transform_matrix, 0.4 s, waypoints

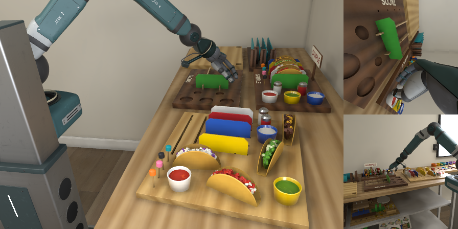R 390 -588 101, -24 -63 -74, 97 -23 -12, 20, tips 16 29 124, 22 64 125, 4 64 125. Base. Camera -648 -579 495, 86 19 -46, 19 -98 -6
matrix: 0.099 0.965 -0.243 0.390 0.744 -0.233 -0.626 -0.588 -0.661 -0.119 -0.741 0.101; gripper: 0.020; thumb: 0.016 0.029 0.124; index: 0.022 0.064 0.125; middle: 0.004 0.064 0.125
base: 0.000 0.000 0.000

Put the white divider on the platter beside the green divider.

matrix: 0.100 0.965 -0.242 0.389 0.746 -0.233 -0.624 -0.588 -0.659 -0.118 -0.743 0.101; gripper: 0.021; index: 0.021 0.064 0.124; middle: 0.004 0.065 0.125
base: -0.105 0.000 0.002
